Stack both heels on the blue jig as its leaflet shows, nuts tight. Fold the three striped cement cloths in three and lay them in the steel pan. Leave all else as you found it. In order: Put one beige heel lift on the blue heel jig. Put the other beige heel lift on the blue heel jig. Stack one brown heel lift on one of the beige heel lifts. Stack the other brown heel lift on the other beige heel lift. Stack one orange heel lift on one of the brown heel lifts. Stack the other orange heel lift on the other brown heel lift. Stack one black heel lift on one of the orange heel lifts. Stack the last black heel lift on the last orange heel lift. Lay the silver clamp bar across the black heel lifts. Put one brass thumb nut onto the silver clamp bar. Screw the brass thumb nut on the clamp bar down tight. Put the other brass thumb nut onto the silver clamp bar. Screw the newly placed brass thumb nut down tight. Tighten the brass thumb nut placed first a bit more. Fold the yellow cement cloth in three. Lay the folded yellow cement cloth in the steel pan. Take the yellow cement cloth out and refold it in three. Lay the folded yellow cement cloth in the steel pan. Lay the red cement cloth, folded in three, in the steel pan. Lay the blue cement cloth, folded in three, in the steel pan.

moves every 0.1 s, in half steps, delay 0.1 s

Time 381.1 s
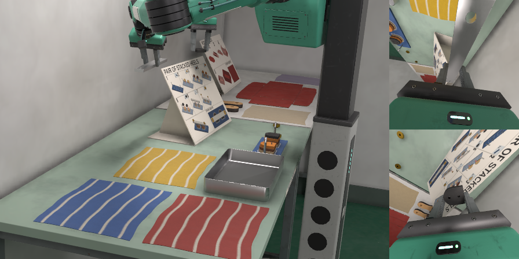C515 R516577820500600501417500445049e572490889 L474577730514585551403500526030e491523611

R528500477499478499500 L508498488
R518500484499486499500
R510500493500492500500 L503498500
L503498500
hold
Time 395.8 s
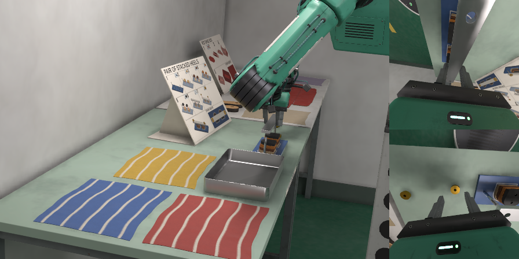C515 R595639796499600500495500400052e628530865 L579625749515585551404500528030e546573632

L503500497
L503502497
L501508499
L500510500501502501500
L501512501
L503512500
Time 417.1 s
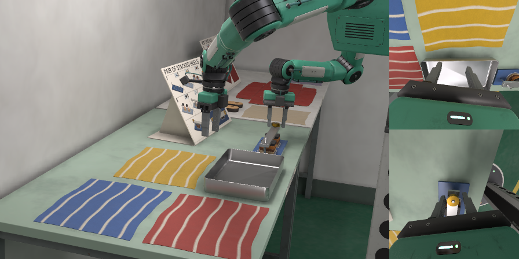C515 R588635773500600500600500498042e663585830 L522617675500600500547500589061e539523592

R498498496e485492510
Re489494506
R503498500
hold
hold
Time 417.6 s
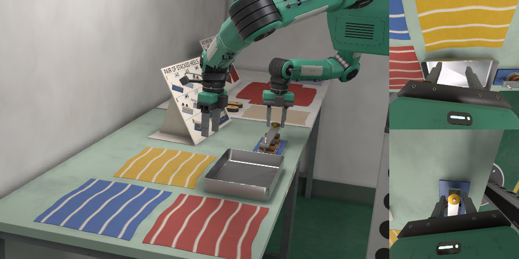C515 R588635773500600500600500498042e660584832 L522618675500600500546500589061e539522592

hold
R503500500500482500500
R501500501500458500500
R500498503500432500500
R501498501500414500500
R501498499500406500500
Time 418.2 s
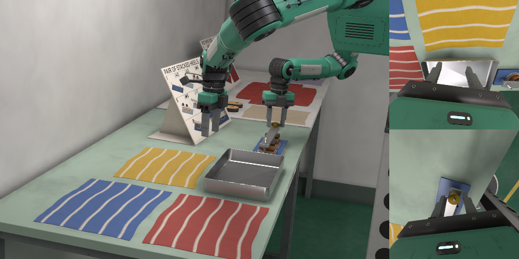C515 R588635773500600500597500526042e657581835 L522618674500600500546500589061e539522592

R500498500500404500500
R501498501500404500500
R503498500500404500500e458464532
R503498500500406500500
R500498500500404500500
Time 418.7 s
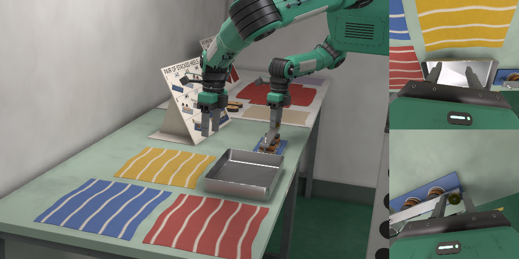C515 R588635773500600501532500595042e645571846 L522618674500600500546500589061e539523592

R500498500499404499500
R501498501499404499500
R503498500500406500500
R501498499500404500500
R501498499500404500500e459464514
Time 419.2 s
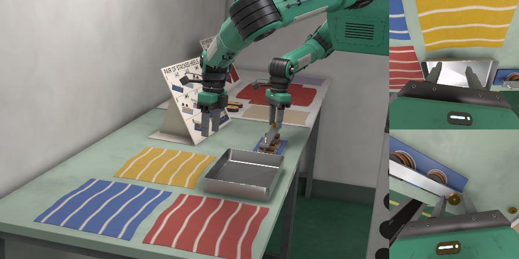C515 R588635773499600500446499584042e636563851 L522618675500600500546500589061e539523592

R500498500500404500500
R501498501500406500500
R503498500500406500500
R501498499500404500500
R500498500501404499500e456464505
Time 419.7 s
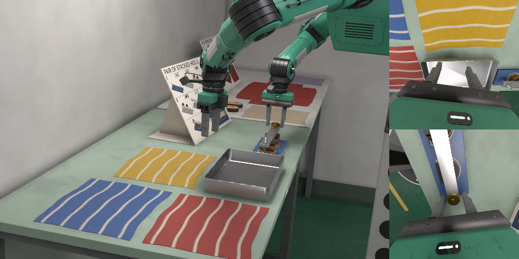C515 R588635773499600500401499511042e627554854 L522618675500600500546500589061e539522592

R500498500501404499500
R501498499500404500500
R503498500500404500500
R503498500501404499500e455460498
R501498499501406499500
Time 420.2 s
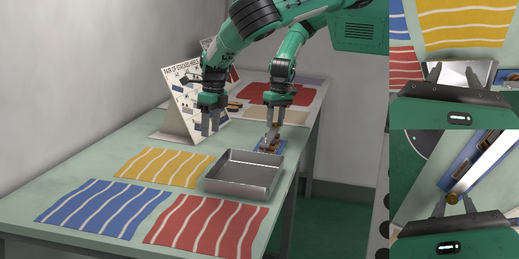C515 R588635773499600500423499436042e619546854 L522618675500600500546500589061e539522592

R501498499500406500500
R501498499500404500500e453456491
R501498499501406499500
R500498500501424499500
R503498500500446500500
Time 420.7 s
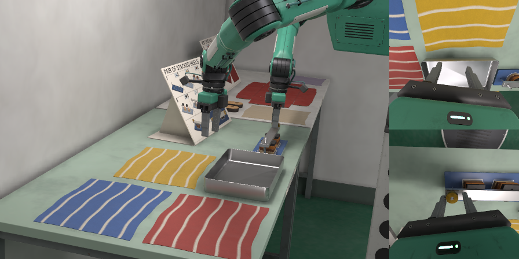C515 R588635772500600500508500400042e604533852 L522618675500600500546500589061e539522592

R503498500500470500500
hold
R501500501
hold
R503500500500500500497
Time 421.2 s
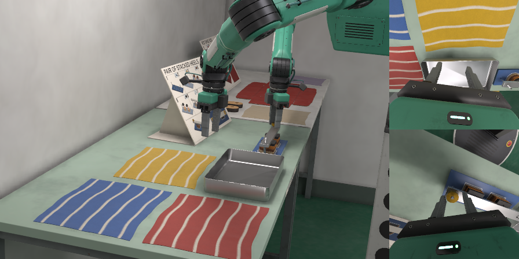C515 R587635773500600500527500404042e603532851 L522618675500600500546500589061e539522592

R504498501500494500497
R504500501500486500500
R504500504500476500500e503498503
R506500505500470500500e513504510
R507500504500472500500e509504505
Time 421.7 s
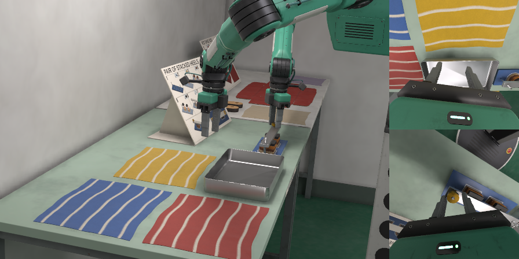C515 R588635773500600500539500408039e602531851 L522618674500600500546500589061e539522592

R506500503500480500500e499496501
R503500503500490500500
hold
hold
R503498500
R503498500500500500473
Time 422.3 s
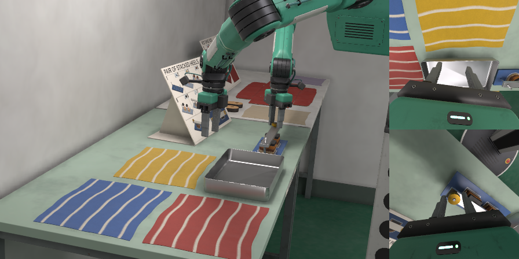C515 R588636774500600500550500414039e603531852 L522618674500600500546500589061e539522592

hold
hold
hold
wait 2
R503500500500518500500
R503500500500540500500
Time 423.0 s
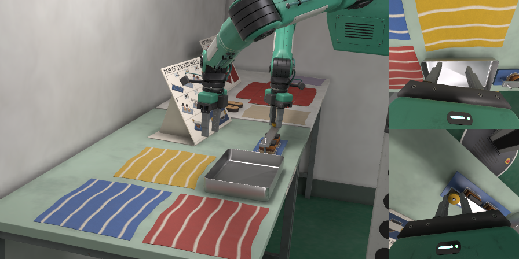C515 R588636774500600500550500414028e603531852 L522618675500600500546500589061e539522592

R504500501499562501500
R504500501499578501500
R504500501500588500500
R504500501499590499500
R504500501499590499500
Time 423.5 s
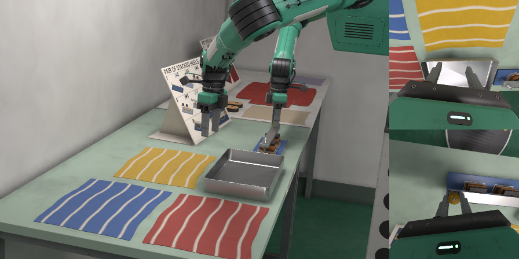C515 R588636773500600500486500401027e614541854 L522618674500600500546500589061e539522592

R504500501500590500500
R504500501500590500500
R506500503500590500500
R506500503500590500500
R506500503500590500500
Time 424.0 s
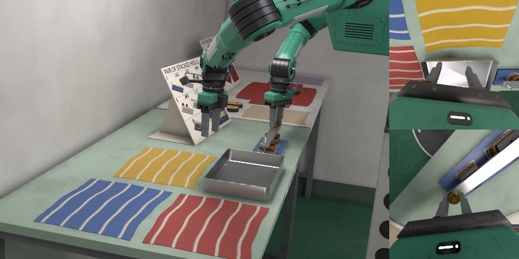C515 R588635773500600500422500437027e622549855 L522618674500600500546500589061e539522592

R506500503500590500500
R506500503500590500500e531526496
R506500503500590500500
R506500503500590500500
R504500504500590500500
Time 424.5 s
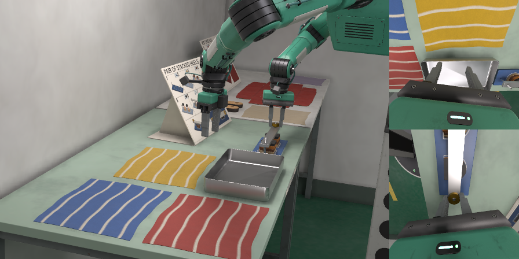C515 R588635773500600500403500523027e633558853 L522618674500600500546500589061e539522592

R504500504500590500500
R504500504500590500500
R504500504500588500500
R506500505501572501500
R506500505501552501500
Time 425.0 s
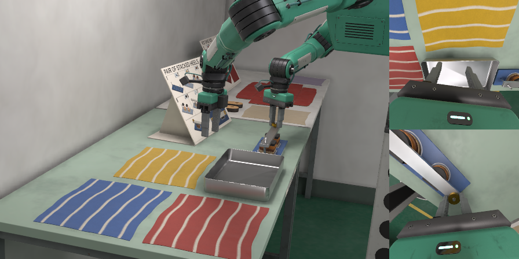C515 R588635773500600499443501582027e640565850 L522618674500600500546500589061e539522592

R506500505500528500500
hold
hold
R503502503
R503502500
hold
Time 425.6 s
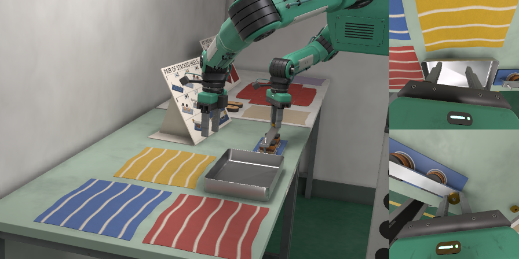C515 R588635773500600499465501594027e643567849 L522618674500600500546500589061e539522592

hold
R503502500
hold
R503502500500502500500
R503502500500512500500
R503502500500526500500
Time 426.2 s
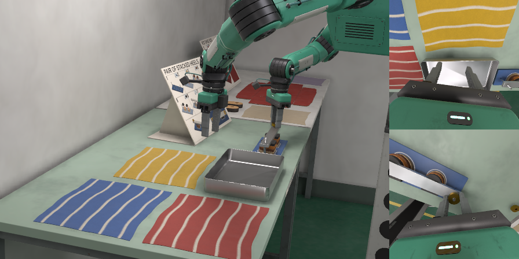C515 R588635773500600499469501595027e643567848 L522618675500600500546500589061e539523592

R501502501500540500500
R501502501500552500500
R501502501500558500500
R503502503500558500500
R503502503501558499500
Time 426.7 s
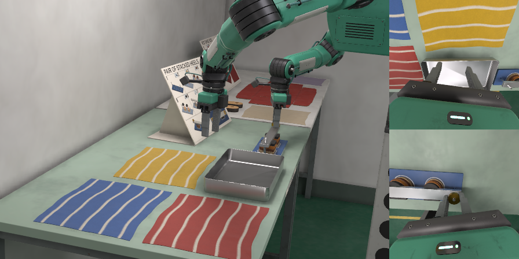C515 R588635773500600499509501600027e647571846 L522618674500600500546500589061e539523592

R503502503501558499500e514516485
R503502503500560500500
R503502503500560500500
R504502504500560500500
R504502504500558500500
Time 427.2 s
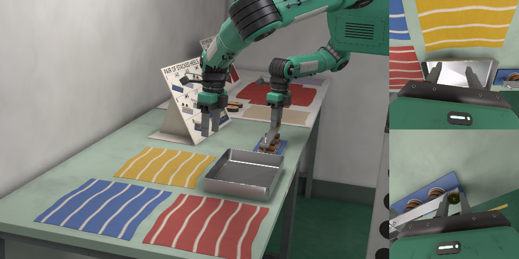C515 R588635773500600499564501577027e653577840 L522618674500600500546500589061e539522592

R504504504501546499500
R506504503501534499500
R506504503500518500500
hold
hold
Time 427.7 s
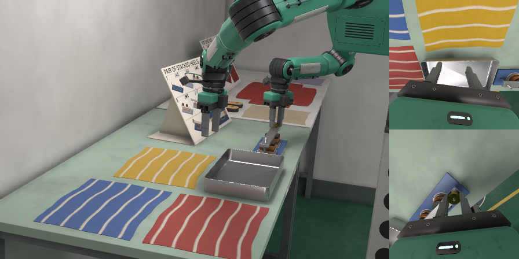C515 R588635773500600499582501558027e656579838 L522618674500600500546500589061e539522592

R504504501501500499516
hold
R501502501
R500498500
hold
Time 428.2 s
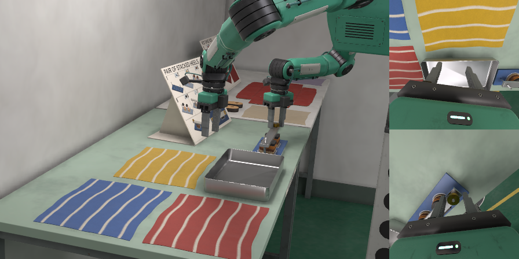C515 R588636773501600500582500558043e656580837 L522618675500600500546500589061e539522592

hold
hold
R503498500499482501500
R503498500499460501500
R501500501500436500500
R500498500500420500500
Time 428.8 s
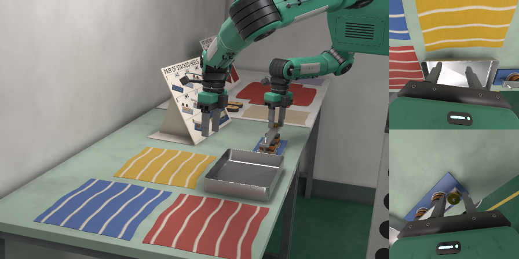C515 R588636773500600500569500573043e653577840 L522618675500600500546500589061e539522592

R500498500500412500500
R501498501500412500500
R501498501500412500500e463466528
R501498499500412500500
R501498499499412499500
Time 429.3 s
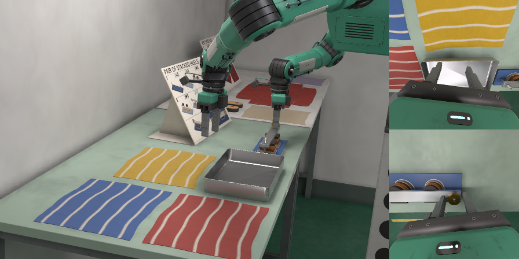C515 R588636773500600500502500600043e646571846 L522618675500600500546500589061e539522592

R501498501499410499500
R501498501499412501500
R500498500499412501500
R503498500500412500500
R501498499500412500500e461468512
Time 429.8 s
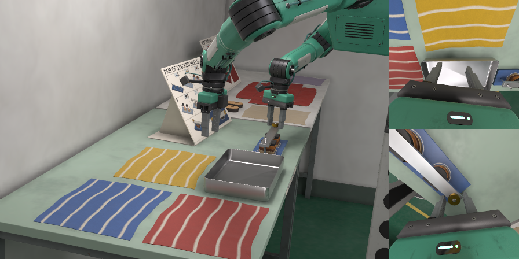C515 R588636773500600500428500569043e637563850 L522618675500600500546500589061e539522592

R501498499500410500500
R500498500500410500500
R503498500499412499500
R503498500500412500500
R501498499500412500500
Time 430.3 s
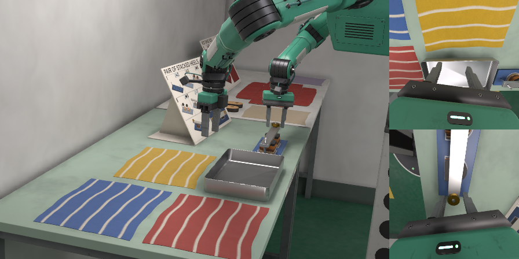C515 R588636773500600500400500493043e628555853 L522618675500600500546500589061e539523592

R501498499500410500500e459464503
R500498500500410500500
R500498500500412500500
R503500500501412499500
R503498500500412500500
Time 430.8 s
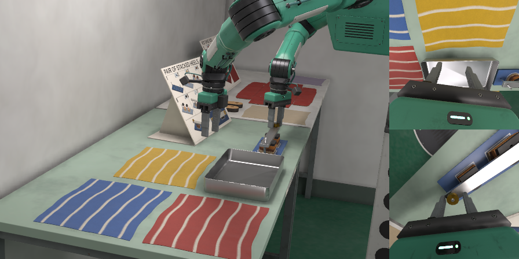C515 R588636773500600500438499422043e619546854 L522618675500600500546500589061e539522592

R501498499500412500500
R501498499500414500500e455460493
R501498499500428500500
R501498501500450500500
R503498500500472500500
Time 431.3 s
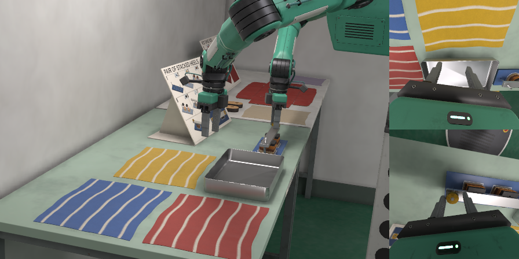C515 R588636773500600500511500401043e608537853 L522618674500600500546500589061e539523592

hold
hold
hold
R503500503500502500495
R504500504
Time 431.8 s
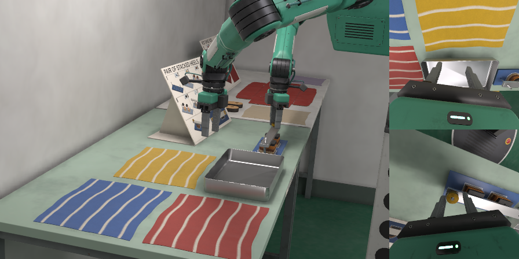C515 R588636773500600500523500403038e607535853 L522618674500600500546500589061e539523592

R504500504503502500500
R504500504
hold
hold
hold
R503498500500500500474
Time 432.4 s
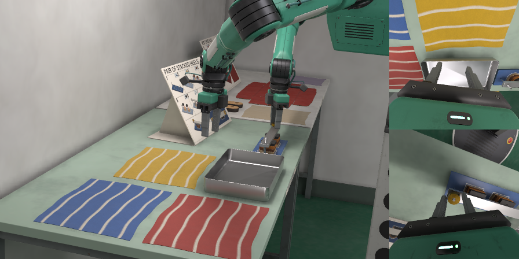C515 R588636773500600501522501402038e607535853 L522618674500600500546500589061e539523592

hold
hold
hold
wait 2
R503498500499518501500
R503498500499536501500
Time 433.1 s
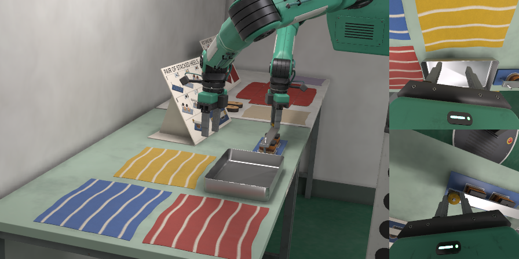C515 R588636774500600501520501402029e608536853 L522618675500600500546500589061e539523592

R503498500500556500500
R504498501500572500500
R504498501499578501500
R504498501499580501500
R504498501500580500500
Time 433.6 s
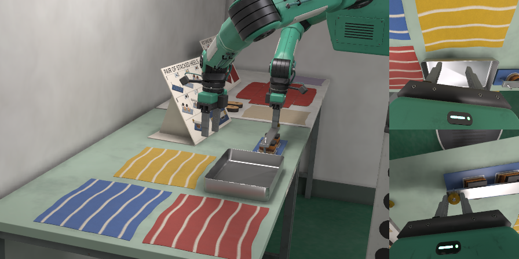C515 R588636773500600501462501408029e616544854 L522618674500600500546500589061e539522592

R504498501500580500500
R504498501499582501500
R504500501499582501500
R504500501500580500500
R504500501500580500500
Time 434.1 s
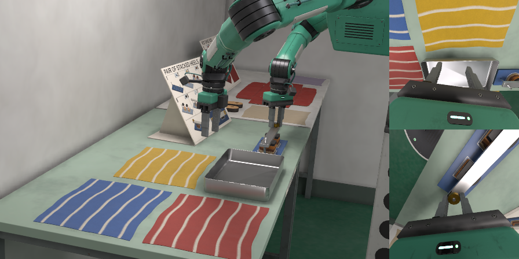C515 R588636773500600501409500459029e626552854 L522618674500600500546500589061e539522592

R504500501499580501500e527522495
R504500501500578500500
R503500503500564500500
R503500503501546501500
R503500503501524501500
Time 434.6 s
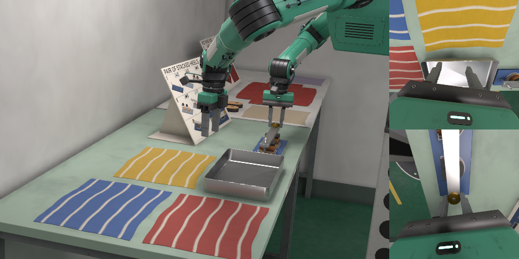C515 R588636773500600500403500524029e632558853 L522618674500600500546500589061e539522592

R503500503500508500500
hold
hold
R503500500
R501502499
hold
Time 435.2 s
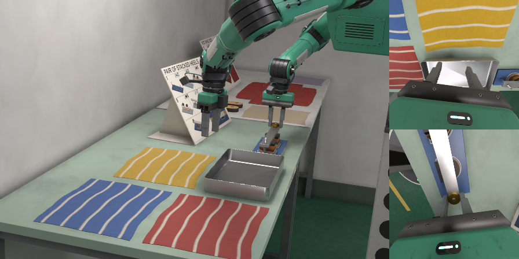C515 R588636773500600500405500531029e632558853 L522618674500600500546500589061e539522592

hold
hold
R501502499500512500500
R501502499500528500500
R501502499501546501500
R501502499500560503500
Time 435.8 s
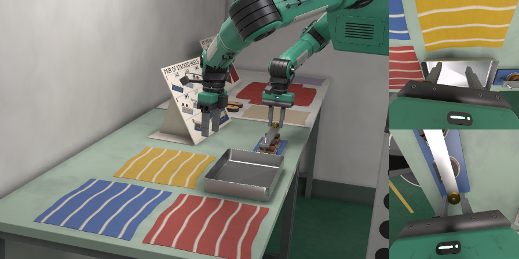C515 R588636773501600500408500540029e633559852 L522618675500600500546500589061e539522592

R501502499499566501500
R500502500499568501500
R500502500501568501500
R500502500501568501500
R501502501500568503500
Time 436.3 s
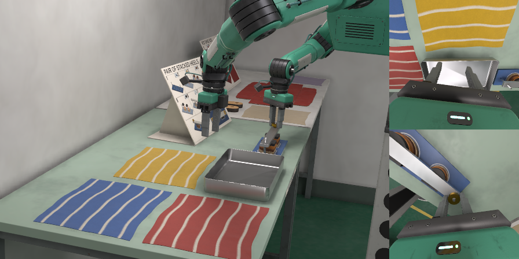C515 R588636773501600501452500588029e641566849 L522618674500600500546500589061e539522592

R501502501500566503500
R500502503500566500500
R500502503500568500500
R500502503501568501500
R502502504501568501500
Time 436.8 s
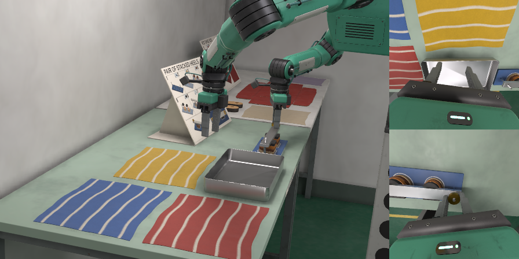C515 R588636773501600500506500600029e646571845 L522618674500600500546500589061e539522592

R502502504501568501500
R502502504501566501500e519518482
R503502506501554501500
R503502506501538501500
R503502506500522500500
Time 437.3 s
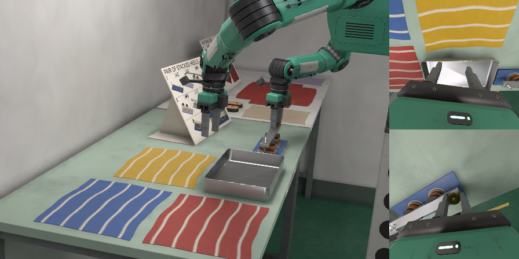C515 R588636773500600500560500580029e652576841 L522618674500600500546500589061e539522592

hold
hold
R502502504
hold
R501502501
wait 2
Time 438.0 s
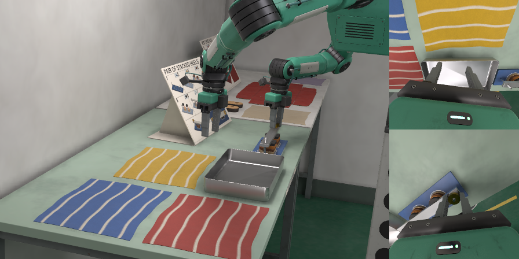C515 R588636773500600500568500573029e653577840 L522618675500600500546500589061e539522592

R503502503503512500500
R503502503503526500500
R503502503500542500500
R503502503500554500500
R503502503500560500500
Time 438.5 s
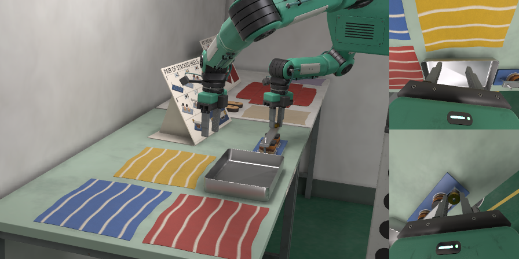C515 R588636773500600500586500551029e657580836 L522618674500600500546500589061e539522592

R503504503501560501500
R504504504501560501500
R504504504500562500500e518518475
R504502504500562500500e505506491
R506504503500558500500
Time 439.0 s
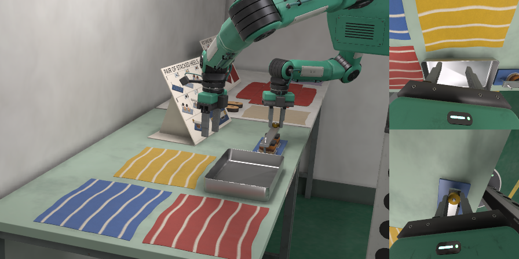C515 R588636773500600500600500497029e661585831 L522618674500600500546500589061e539523592

R506504503501548499500e508510486
R506504503501536499500
R507504504500520500500
hold
R507502504501500499500
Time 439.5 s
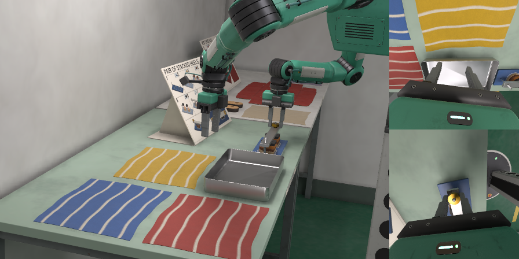C515 R587636773500600500595500469029e663586828 L522618674500600500546500589061e539523592

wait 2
R504502501501500499514
R501502501
hold
R500500500500498500500
hold
